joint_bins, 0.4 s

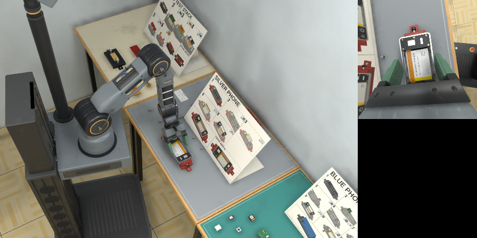R joints -19 53 121 -79 39 -9, 412 1 56, 16 -59 -79, -96 -27 0, 73. Torso joints 563. Base. Camera 83 -931 1560, 20 57 -80, 97 -25 6

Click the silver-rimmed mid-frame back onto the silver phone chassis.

129 132 125 126 128 130 162 128 128 128 128
